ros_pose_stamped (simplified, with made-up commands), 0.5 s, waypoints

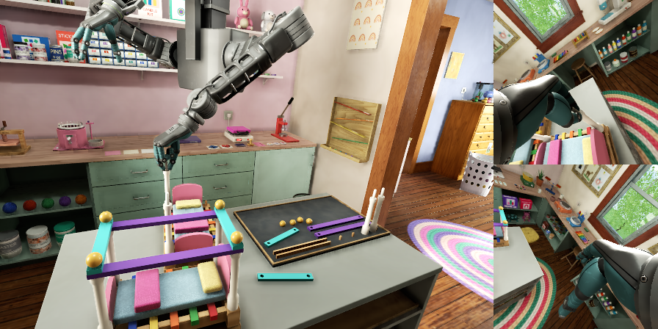R 544 49 517, 0 0 -100, 100 0 0, 96, tips 15 -12 123, 21 106 124, 4 106 125, -13 107 122. L 505 288 212, 3 -1 -100, -91 41 -3, 0, tips 15 -39 124, 16 -58 125, 7 -44 65, -10 -42 58. Base. Camera 1006 909 507, -79 -51 -34, -56 82 6
right_pose: {position: {x: 0.5438, y: 0.0491, z: 0.5173}, orientation: {x: -0.707, y: -0.707, z: 0.000, w: 0.000}}
right_gripper: {position: 0.0960}
right_thumb: {thumb_x: 0.0149, thumb_y: -0.0120, thumb_z: 0.1231}
right_index: {index_x: 0.0211, index_y: 0.1056, index_z: 0.1242}
right_middle: {middle_x: 0.0039, middle_y: 0.1063, middle_z: 0.1253}
right_ring: {ring_x: -0.0126, ring_y: 0.1067, ring_z: 0.1216}
left_pose: {position: {x: 0.5046, y: 0.2876, z: 0.2118}, orientation: {x: -0.545, y: 0.839, z: -0.012, w: 0.010}}
left_gripper: {position: 0.0000}
left_thumb: {thumb_x: 0.0145, thumb_y: -0.0393, thumb_z: 0.1236}
left_index: {index_x: 0.0158, index_y: -0.0583, index_z: 0.1251}
left_middle: {middle_x: 0.0067, middle_y: -0.0439, middle_z: 0.0653}
left_ring: {ring_x: -0.0098, ring_y: -0.0419, ring_z: 0.0585}
base: {forward: 0.0000, left: 0.0000, turn_left: 0.000}

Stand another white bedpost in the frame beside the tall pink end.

right_pose: {position: {x: 0.5437, y: 0.0490, z: 0.5168}, orientation: {x: -0.707, y: -0.707, z: 0.000, w: 0.000}}
left_pose: {position: {x: 0.5038, y: 0.2885, z: 0.2118}, orientation: {x: -0.545, y: 0.838, z: -0.012, w: 0.010}}
left_gripper: {position: 0.0052}
left_thumb: {thumb_x: 0.0144, thumb_y: -0.0338, thumb_z: 0.1238}
left_index: {index_x: 0.0149, index_y: -0.0641, index_z: 0.1253}
left_middle: {middle_x: 0.0066, middle_y: -0.0440, middle_z: 0.0653}
left_ring: {ring_x: -0.0097, ring_y: -0.0420, ring_z: 0.0584}
